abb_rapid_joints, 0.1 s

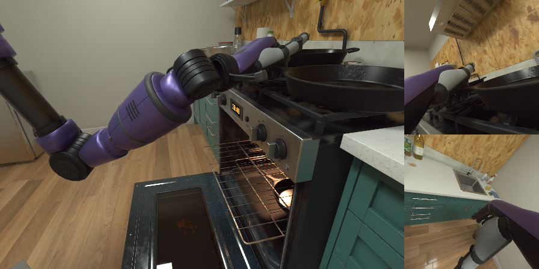R joints 118 6 -88 92 -104 91 -94, 721 117 843, 0 0 -100, 100 0 0, 168, tips 26 -18 216, 37 182 218, 7 183 219, -22 184 213, -49 181 180. L joints 13 14 25 114 -54 -65 65, 642 936 603, 36 69 -62, 8 -69 -72, 0, tips 100 -173 137, 38 -75 139, 9 -77 137, -21 -79 132, -51 -81 118. Torso joints 408. Camera 795 250 748, -52 74 -43, 83 55 -5
T_ROB_R: MoveAbsJ [117.9,5.6,-88.0,91.9,-103.8,91.1,-94.1], vmax, fine, tool0;
T_ROB_R: g_MoveTo 168.0;
T_ROB_R: Set_thumb [26.2,-18.5,216.2];
T_ROB_R: Set_index [36.9,182.3,218.3];
T_ROB_R: Set_middle [6.9,183.1,219.3];
T_ROB_R: Set_ring [-21.9,183.8,212.8];
T_ROB_R: Set_little [-49.1,180.7,180.0];
T_ROB_L: MoveAbsJ [12.7,13.6,25.1,113.5,-54.0,-65.1,64.9], vmax, fine, tool0;
T_ROB_L: g_MoveTo 0.0;
T_ROB_L: Set_thumb [100.4,-173.2,137.5];
T_ROB_L: Set_index [37.8,-75.2,139.5];
T_ROB_L: Set_middle [9.1,-77.4,137.3];
T_ROB_L: Set_ring [-20.5,-78.9,132.2];
T_ROB_L: Set_little [-51.0,-81.0,118.4];
Set_torso [407.7];

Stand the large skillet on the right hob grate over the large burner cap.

T_ROB_R: MoveAbsJ [117.9,5.7,-88.0,92.0,-103.8,91.1,-94.1], vmax, fine, tool0;
T_ROB_L: MoveAbsJ [17.1,13.4,26.3,115.0,-46.9,-74.2,54.0], vmax, fine, tool0;
T_ROB_L: Set_thumb [112.4,-167.2,139.5];
T_ROB_L: Set_index [39.8,-138.2,183.5];
T_ROB_L: Set_middle [8.1,-145.4,194.3];
T_ROB_L: Set_ring [-22.5,-127.9,181.2];
T_ROB_L: Set_little [-56.0,-124.0,160.4];
